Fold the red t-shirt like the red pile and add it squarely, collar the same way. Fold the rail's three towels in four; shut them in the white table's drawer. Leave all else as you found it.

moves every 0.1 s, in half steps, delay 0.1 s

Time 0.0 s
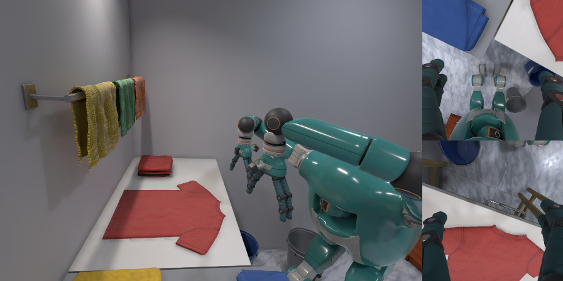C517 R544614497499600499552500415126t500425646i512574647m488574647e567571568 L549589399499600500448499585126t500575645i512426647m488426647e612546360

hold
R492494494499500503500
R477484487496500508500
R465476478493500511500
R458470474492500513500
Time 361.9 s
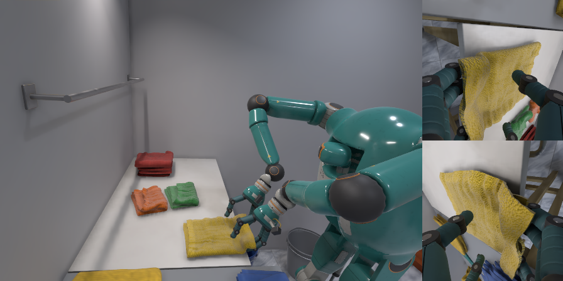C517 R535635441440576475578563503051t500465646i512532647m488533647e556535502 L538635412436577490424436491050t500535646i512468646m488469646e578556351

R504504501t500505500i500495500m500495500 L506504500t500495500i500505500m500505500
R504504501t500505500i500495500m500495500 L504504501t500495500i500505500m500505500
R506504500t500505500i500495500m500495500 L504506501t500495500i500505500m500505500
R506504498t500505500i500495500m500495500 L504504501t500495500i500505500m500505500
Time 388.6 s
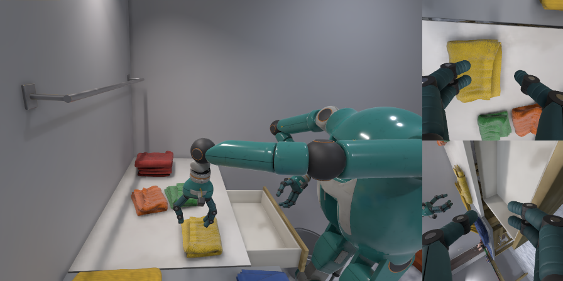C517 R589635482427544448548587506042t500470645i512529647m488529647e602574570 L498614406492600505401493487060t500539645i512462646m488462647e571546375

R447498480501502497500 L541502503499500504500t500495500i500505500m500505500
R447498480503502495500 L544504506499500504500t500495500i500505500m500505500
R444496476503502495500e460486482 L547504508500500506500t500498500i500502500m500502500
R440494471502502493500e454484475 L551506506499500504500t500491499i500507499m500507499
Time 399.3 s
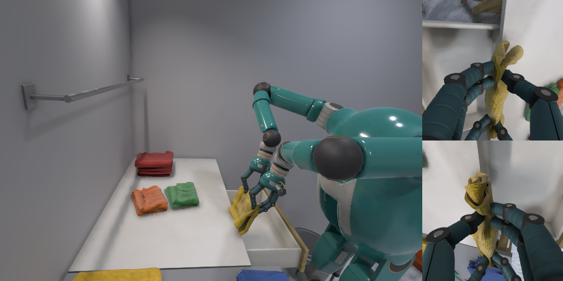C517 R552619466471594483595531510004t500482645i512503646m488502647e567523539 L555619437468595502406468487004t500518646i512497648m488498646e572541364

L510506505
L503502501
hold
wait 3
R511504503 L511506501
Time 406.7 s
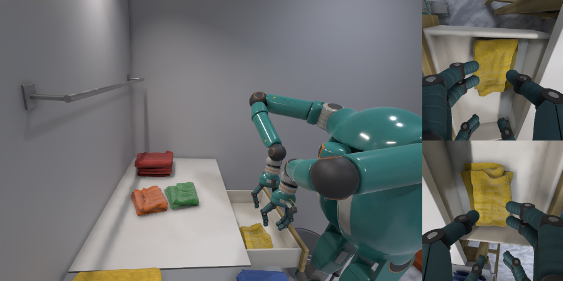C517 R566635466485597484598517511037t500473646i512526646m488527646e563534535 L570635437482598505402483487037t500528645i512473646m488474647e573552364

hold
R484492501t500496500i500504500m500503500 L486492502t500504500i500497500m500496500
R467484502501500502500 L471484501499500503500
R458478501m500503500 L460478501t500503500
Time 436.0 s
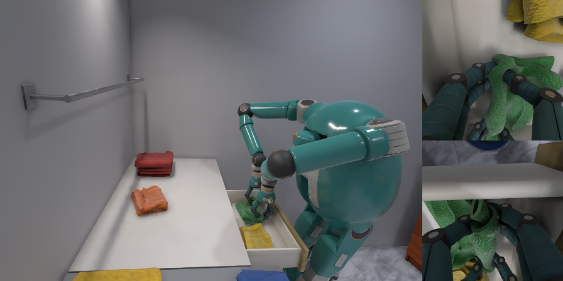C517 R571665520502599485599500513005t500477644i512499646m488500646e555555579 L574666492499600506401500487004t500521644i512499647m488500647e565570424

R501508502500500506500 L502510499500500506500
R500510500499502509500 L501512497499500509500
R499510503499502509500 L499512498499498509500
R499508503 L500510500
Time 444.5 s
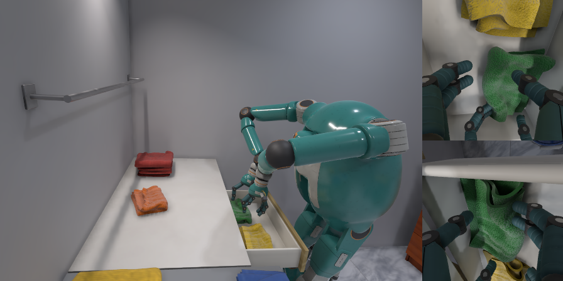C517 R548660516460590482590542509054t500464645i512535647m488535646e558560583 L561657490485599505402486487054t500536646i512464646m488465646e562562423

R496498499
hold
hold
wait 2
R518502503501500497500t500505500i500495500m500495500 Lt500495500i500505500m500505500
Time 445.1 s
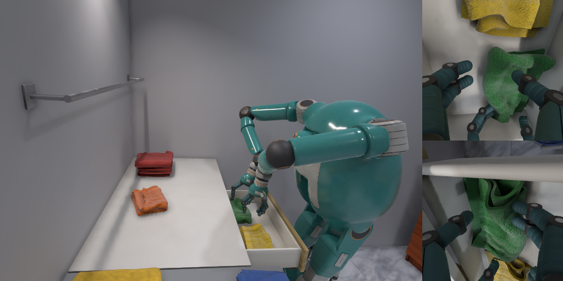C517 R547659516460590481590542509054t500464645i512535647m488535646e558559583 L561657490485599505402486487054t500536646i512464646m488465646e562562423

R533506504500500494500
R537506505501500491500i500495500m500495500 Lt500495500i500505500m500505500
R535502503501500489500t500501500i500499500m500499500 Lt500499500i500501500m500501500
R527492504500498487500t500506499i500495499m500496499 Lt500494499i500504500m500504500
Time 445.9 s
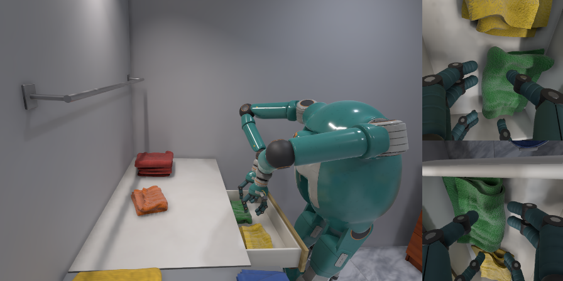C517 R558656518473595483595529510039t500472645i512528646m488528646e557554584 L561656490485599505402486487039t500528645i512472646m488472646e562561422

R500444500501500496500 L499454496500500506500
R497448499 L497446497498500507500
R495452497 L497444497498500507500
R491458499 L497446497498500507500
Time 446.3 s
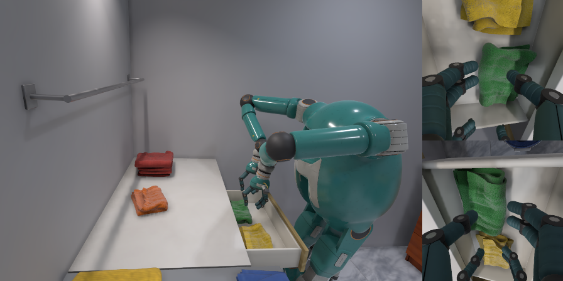C517 R558643518477596483596525510041t500471646i512528647m488528647e557542585 L560646489481598504403481487039t500529645i512472646m488472646e561554421

R491462499499500498500 L497450497499500504500
R491466499 L497460497499500504500e497466499
R491472497 L497468499
R493484498 L498482501
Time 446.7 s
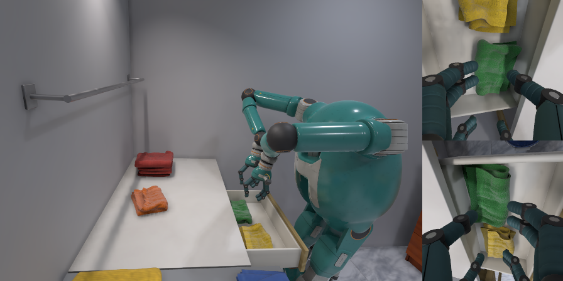C517 R556634517478596483596524510041t500471646i512528647m488528647e559534586 L559635488476597503404477487039t500529645i512472646m488472646e560546420

L500494500
hold
hold
L499502484499500498500t500496500i500504500m500504500
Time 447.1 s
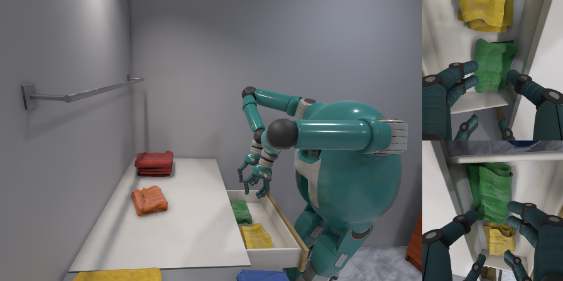C517 R555632517478596483596524510041t500471646i512528647m488528647e559532586 L559633488476597503404476487039t500529645i512472646m488472646e560544420

L496504468499500496500t500488500i500512500m500512500
L496508461500500494500
L497510459499500492500t500497499i500502499m500502499
L498512454499500490500t500491497i500507498m500507498
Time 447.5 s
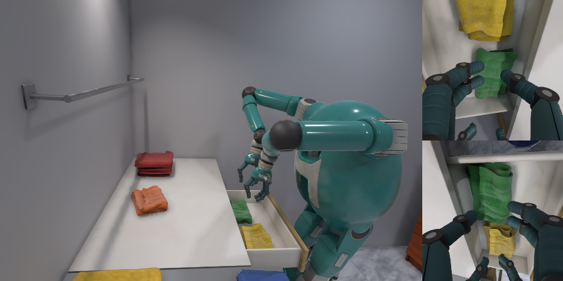C517 R555632517478596483596524510041t500471646i512528647m488528647e559532586 L559634481479598503403480487019t500518645i512482647m488482647e561544414

L497514453499500490500t500498500i500502500m500502500
L498520448499500490500t500491497i500508498m500508498e510498454
L497524446501500489500t500487494i500511496m500511496e513500456
L498528444498500488500t500501501i500500501m500500501
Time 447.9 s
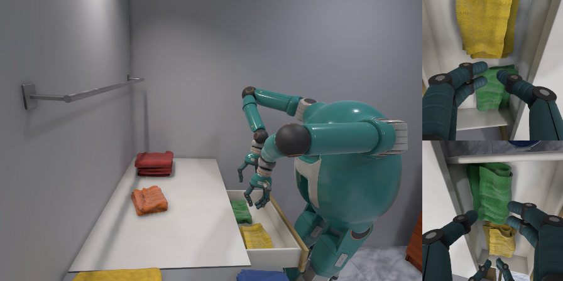C517 R555632517478596483596524510041t500471646i512528647m488528647e559532586 L558638470487599502402487487008t500512643i512487645m488487645e563544404

L501534441498500488500t500498500i500502500m500502500
L502540442499500490500t500509505i500494503m500494503
L502544442497500491500
L502548455497500491500
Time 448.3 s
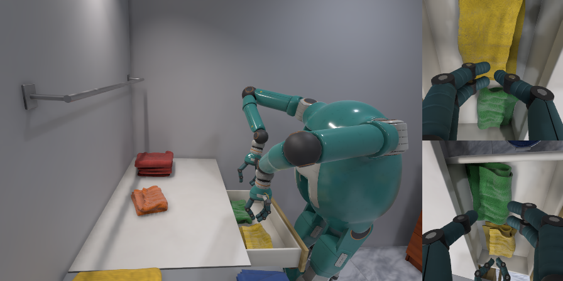C517 R555632517478596483596524510041t500471646i512528647m488528647e559532586 L559646458495600501401495487008t500512644i512488646m488488646e566547394

L503550470497500492500
L501548485499500496500e499526504
L501546496
L500544500
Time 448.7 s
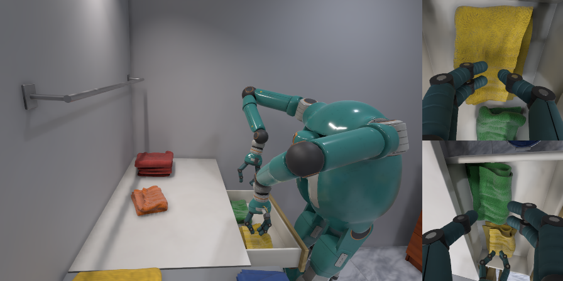C517 R555632517478596483597524510041t500471646i512528647m488528647e559532586 L559656452500600500401500487014t500516646i512485646m488485646e568553392

R500498500 L500540500500500500500
L500540500
L500536500
L500522500
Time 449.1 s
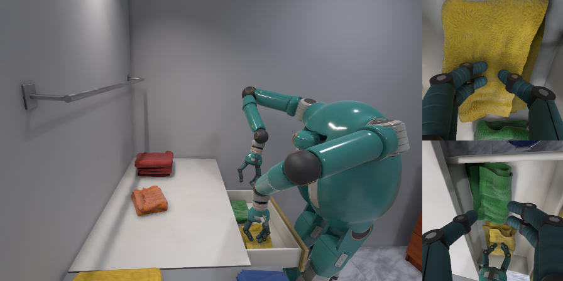C517 R555632517478596483596524510041t500471646i512528647m488528647e559532586 L559666452500600500401500487014t500516646i512485646m488485646e568560393

hold
hold
L507504502
L515504501
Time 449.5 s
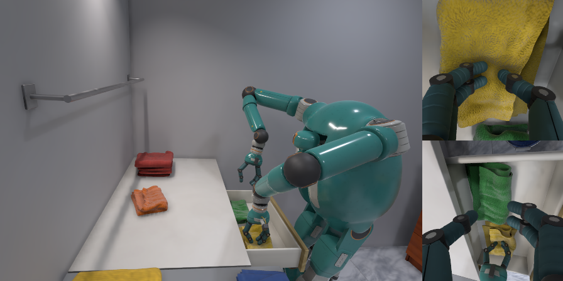C517 R556632517478596483596524510041t500471646i512528647m488528647e559532586 L559667452500600500401500487014t500516646i512485646m488485646e568562394

L522504501
L526504502
L530504503t500500499i500498501m500498501
L532504502m500497501e501502502
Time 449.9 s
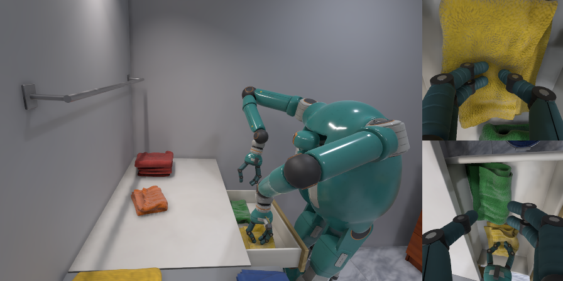C517 R556632517478596483597524510041t500471646i512528647m488528647e559532586 L563667453500600500401500487013t500517646i512486646m488487646e569562394

L534504501
L533504504t500499500i500497502m500497502
L530504503t500499500i500498501m500498501
L528502501t500497499i500501500m500501500
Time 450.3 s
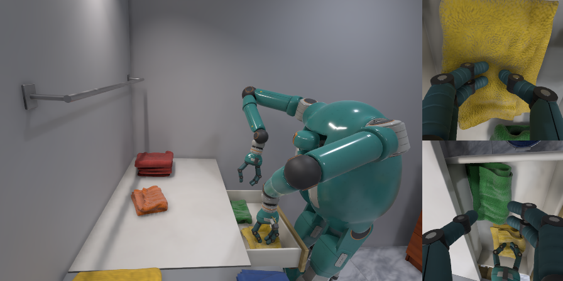C517 R555632517478596483596524510041t500471646i512528647m488528647e559532586 L569667453500600500401500487013t500517645i512487646m488487646e569563394

L525504500t500494498i500504499m500503499
L522504501t500496498i500502499
Lt500498500
Li500499501m500498501
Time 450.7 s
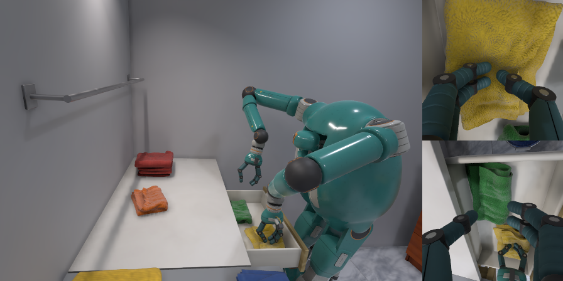C517 R555632517478596483596524510041t500471646i512528647m488528647e559532586 L574667454500600500401500487006t500514644i512490645m488491645e569565393

Lt500501501i500498501
hold
L504500499
L502484499m500497502
L502466499i500497501
L497450499t500501500e492460494
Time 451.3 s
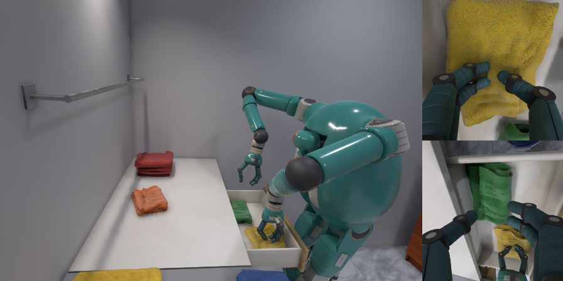C517 R555632517478596483596524510041t500471646i512528647m488528647e559532586 L574665454500600500401500487008t500515645i512489645m488489646e569564393

L494440500t500502501i500496501m500497500e492450494
L490434501501500504500m500497500e497448491
L486432502501500508500
L480436502501500510500
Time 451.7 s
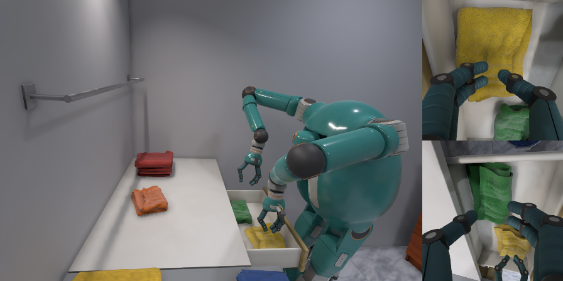C517 R555632517478596483596524510041t500471646i512528647m488528647e559531586 L572651454498600500401498487013t500516645i512486646m488486646e568554391

L474442504503500509500
L474452504503500508500
L477464506500500506500
L486480502499500504500
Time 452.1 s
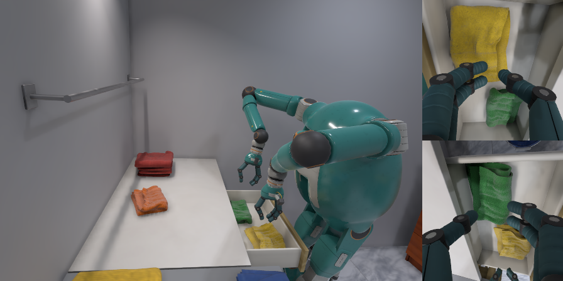C517 R555632517478596483596524510041t500471646i512528647m488528647e559532586 L567639455491600502401491487014t500516646i512485646m488485647e569545388

hold
hold
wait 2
R484496495t500505500i500495500m500495500 L485492505501500502500t500504500i500496500m500496500e497488505
R468490492t500504499i500496499m500497499 L470484510501500504500t500508500i500492500m500492500e496480508
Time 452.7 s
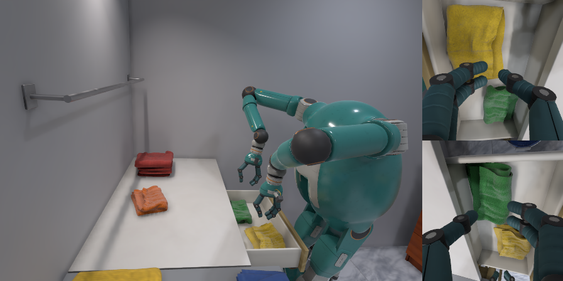C517 R555632517478596483596524510041t500471646i512528647m488528647e559532586 L566637455489599502401490487014t500516646i512485646m488485647e569543388

R458486489t500511497i500491498m500492498 L459478511502500506500t500507500e497480509
R456488487t500503499i500497499m500498499 L458478512502500506500
R451486487501500502500t500508498i500494499m500494499 L454476513502500506500
R447486486t500497502i500502501m500501501 L448474515500500506500
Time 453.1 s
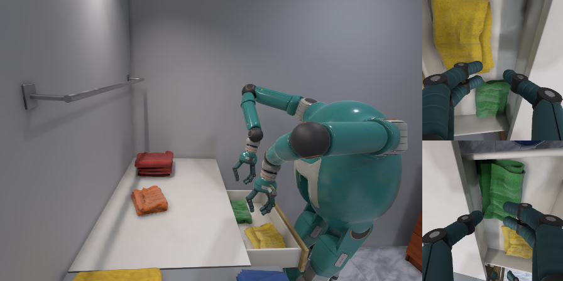C517 R547629515478596483597524510026t500479644i512521646m488522646e558528584 L558633457486599503402486487029t500524646i512478646m488478647e568539390

R442486483i500502501 L442476515500500506500
R436486483 L436478517501500508500
R431486483501498502500t500498500 L430480517501498508500e492488521
R427488482499496503500 L428484518500496506500e490490527
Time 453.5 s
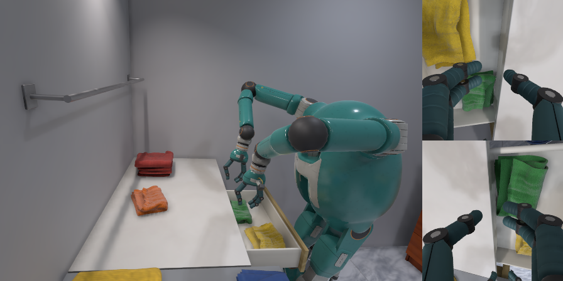C517 R534626511477596483596525510029t500477646i512522647m488522646e556524579 L545628461481598503403481487030t500524646i512477646m488477647e567536393

R424490481499494503500 L424486519500494506500e489498529
R422490481499492503500 L422488519500492506500e487504532
R422488481499490504500 L420488518500490506500e489504535
R424490481499492504500 L422490518498492507500
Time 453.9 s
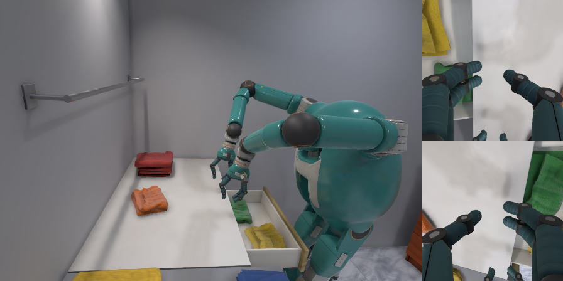C517 R518624507477595481595526514030t500476645i512523647m488522646e554523573 L528624465476597502404477483030t500524646i512477646m488477647e564536399

R429492483501492504500 L425490516497492505500
R432496487501492502500 L431494514499492504500
R436496485499492503500 L435494513500494506500
R442496485499494503500e489518474 L441496511499494504500
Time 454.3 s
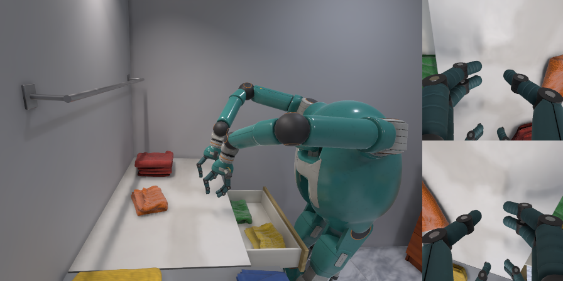C517 R502622503476595480594528520030t500476645i512523647m488523646e551527567 L511622468473596499406474477030t500524646i512477646m488477647e562538408

R450498489501494502500e489516474 L445498512499494504500
R453496490499494503500e491520478 L449498511499494504500
R457502491499496503500 L454500509499494504500
R461498490499496503500 L458496507
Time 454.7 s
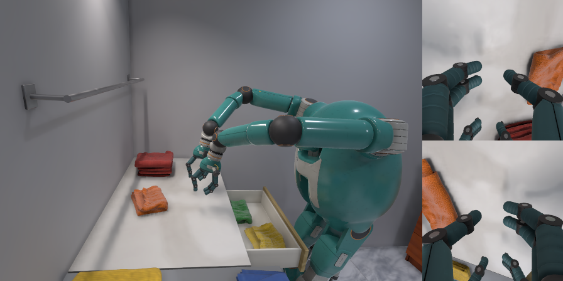C517 R490621500476595478592529525030t500476645i512523647m488523646e548531562 L499622470471596497408471473030t500524646i512477646m488477647e560541417

R477502495501498502500 L476500504501498502500
hold
hold
hold
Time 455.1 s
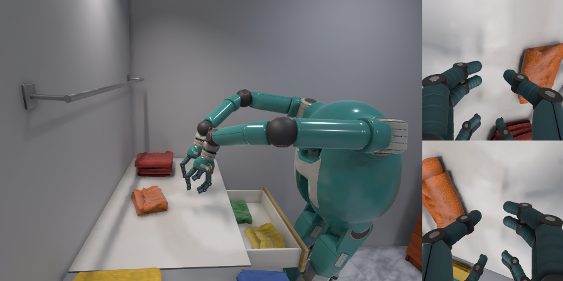C517 R485621499475594478591531526030t500476645i512523647m488523646e547534559 L493621471469595497409470471030t500524646i512477646m488477647e560543421

R501498502 L500500500
R498496501 L500498500
R498496501e494496506 L500496500e491496492
R500496500e489498512 L500496500e482498485
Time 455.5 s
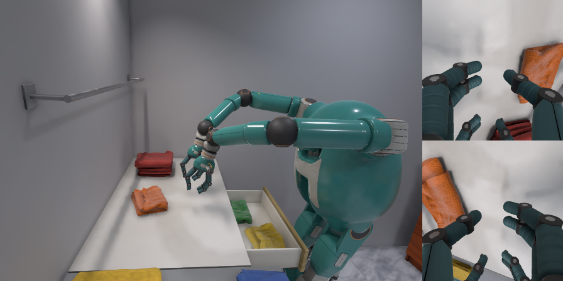C517 R485621499475594478591531526030t500476645i512523647m488523646e547534560 L493621471469595497409469471030t500524646i512477646m488477647e560543421

Re487502517 L500500500498500501500e479506480
Re487500519 Le479502480
Re487506519 Le480506477
Re487512519 Le480514477
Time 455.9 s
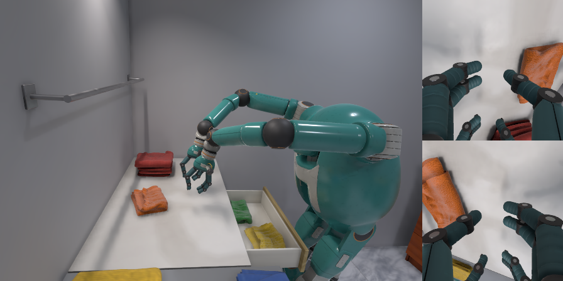C517 R485621499475594478591531526030t500476645i512523647m488523646e545534563 L493621471469595496409469471030t500524646i512477646m488477647e556544417

Re490516520 Le482516478
Re491520518 Le483518480
Re493524517 Le485522482
R500498500e495526516 L500498500e487522485
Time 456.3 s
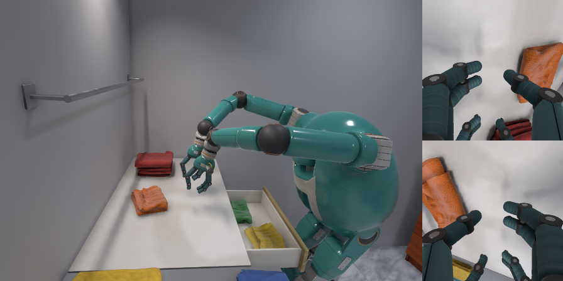C517 R485620499475594478591531526030t500476645i512523647m488523646e542538567 L493621471468595496410469471030t500524646i512477646m488477647e552548413

Re496526514 Le490522489
R499500498e497526511 L500500500e492524490
Re498524507 Le493520492
R500502500e498524507 L500504500e494520494
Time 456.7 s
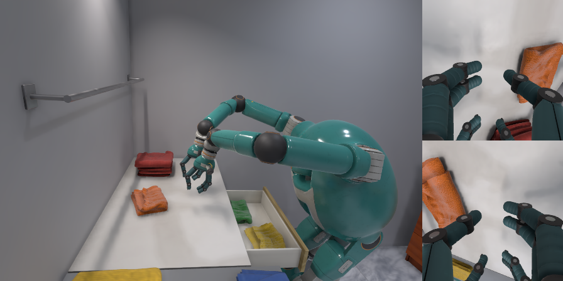C517 R485620499474594478591531526030t500476645i512523647m488523646e541544570 L493621471468595496410469471030t500524646i512477646m488477647e549553410

Re500522506 Le496518495
R500500500
Re499514503 Le497512499
R499502498 L498502501
